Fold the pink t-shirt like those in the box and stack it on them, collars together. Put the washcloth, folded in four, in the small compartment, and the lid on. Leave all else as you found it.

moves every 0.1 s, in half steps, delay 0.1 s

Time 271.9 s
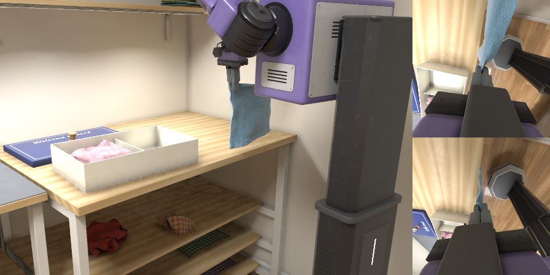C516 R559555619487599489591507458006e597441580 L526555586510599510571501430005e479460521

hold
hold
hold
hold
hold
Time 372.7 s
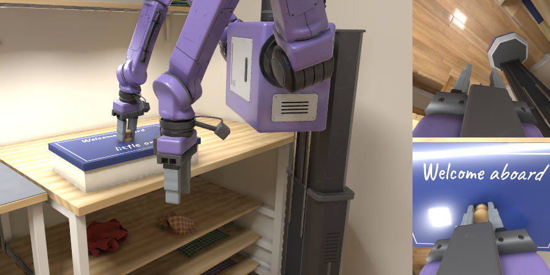C516 R435594564485598512560500580031e478465571 L487587435500600500530500596045e526461411

R498510501
R498512501
R496514501500500500500
R496516501
R496518501
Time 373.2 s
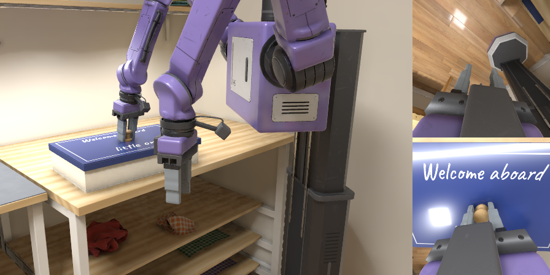C516 R435594564485598512560500580031e478465571 L488587435500600500530500596045e526461411

hold
R496520501
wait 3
R496516501
R496514501
R496510501
R496506501
R496502501
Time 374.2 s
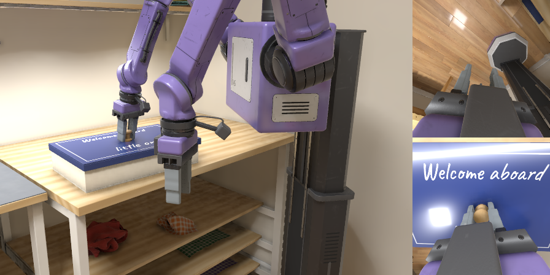C516 R435594564485598512561500580031e478465570 L488587435500600500530500596045e526462411

R496500501
R497498503
R497498503
R498496501
R500494500
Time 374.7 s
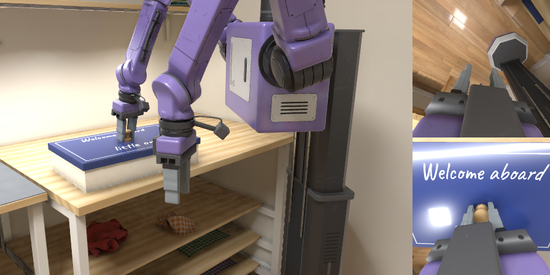C516 R435594564485598511560500580031e479465571 L487587435500600500530500596045e526462411

hold
hold
hold
R500502500
R500504500
R500506500e494506499
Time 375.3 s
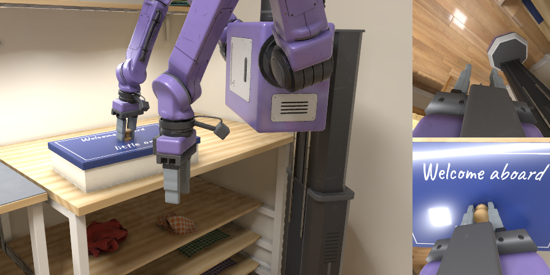C516 R435593564485598511561500580031e479464571 L487587435500600500530500596045e526461411

R500508500e493506501
R499508498e493506498
R498510501e492508494
R498512501e491508492
R497516503e491508489
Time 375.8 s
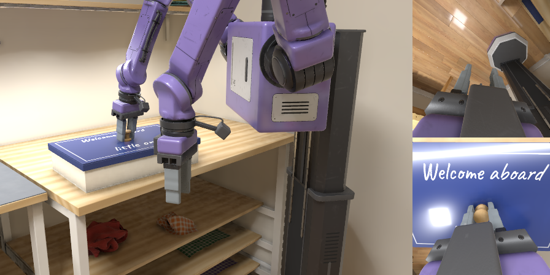C516 R435594564485598512561500580031e478465571 L487587435500600500530500596045e526461411

R496518501e488510489
R494522502e487514487
R497500503
R497500503
hold
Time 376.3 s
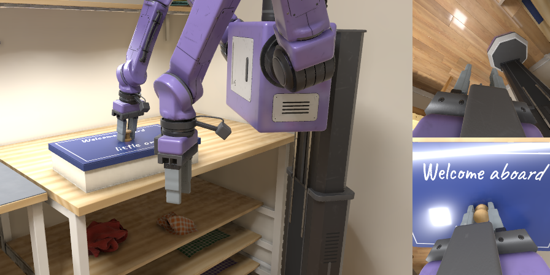C516 R435594564485598511561500580031e478465572 L487587435500600500530500596045e526461411

R500502500
hold
R500502500500500500514
hold
hold
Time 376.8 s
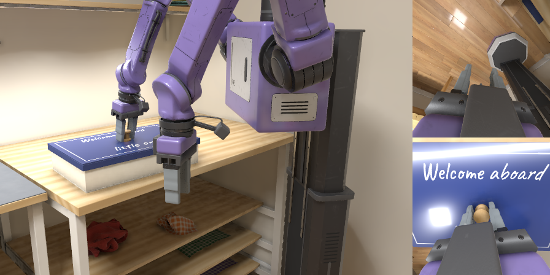C516 R435594564485598511561500580044e478465571 L487587435500600500530500596045e526461411

hold
R498502501500500500515
R498502501
R500500500
R503490497
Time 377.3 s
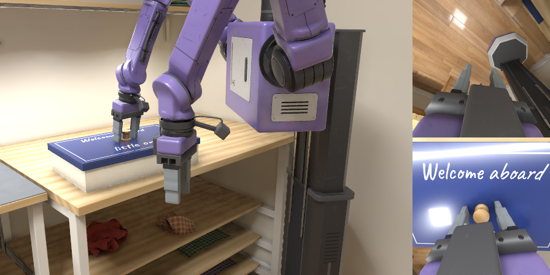C516 R435594564485598511561500580060e478465572 L487587435500600500530500596045e526461411

R506476495
R506456495
R504444502500500500504
R495436522
R485440545
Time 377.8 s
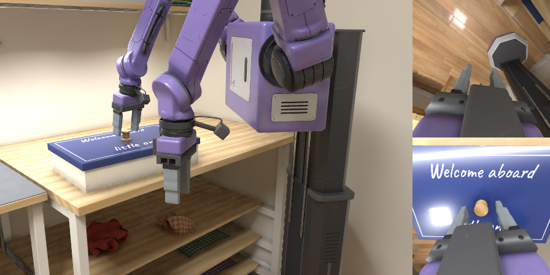C516 R436586563485598511560500580064e483461574 L487587435500600500530500596045e526461411

R478456567499502498500e530496581
R477474583499504498500e522506580
R485488592497506497500
R492496594497508497500
R500498595499508498500
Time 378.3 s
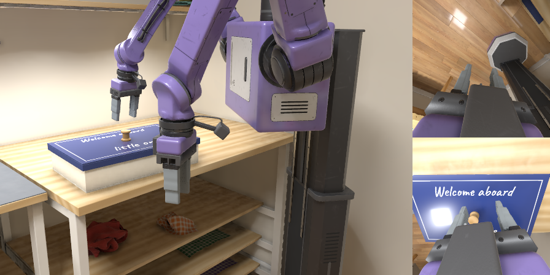C516 R431579579486599510562500578064e489460590 L487587435500600500530500596045e525461411

R505498594500508497500
R509498593500508497500e530514556
R512498594500508497500
R516500593499508498500
R520500594499508498500e529506536
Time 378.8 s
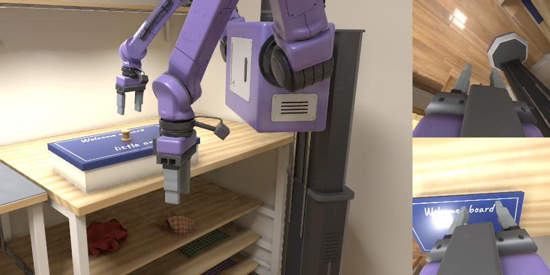C516 R432578597489599510566500575064e495463603 L487587435500600500530500596045e526462411

R525502591497508497500e522500518
R528502591499510498500e515494503
R531504588500512497500e510494497
R534506589500512497500e506494498
R535508587499512498500e502498499
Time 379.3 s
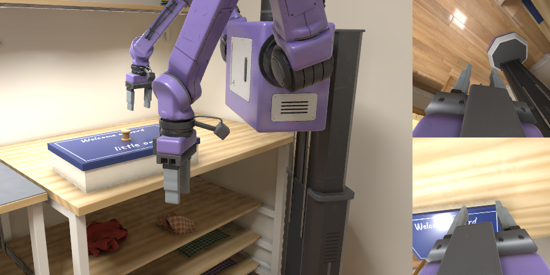C516 R438579619491599509572500569064e500464608 L487587435500600500530500596045e526461411

R538510588499512498500e500500500
R540512586500512500500e498502501
R541514585500512500500e497506505
R544514583499512498500e494508508
R546516579500512497500e493510511
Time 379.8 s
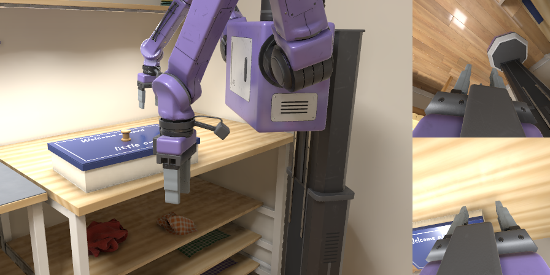C516 R446581638492599508578501563064e501464609 L487587435500600500530500596045e526461411

R544514570500510497500e493510511
R538514559500508500500e495510509
R531510544500506500500
R522508531500506500500
R514504517
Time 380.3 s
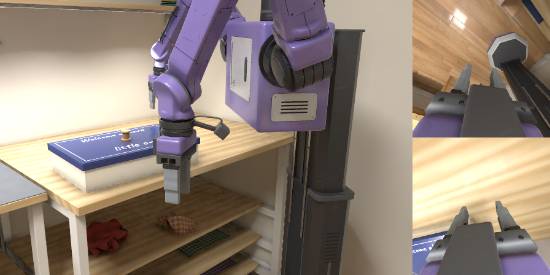C516 R454584651494599508582500558064e500466611 L487587435500600500530500596045e525461411

hold
R501500502
hold
hold
hold
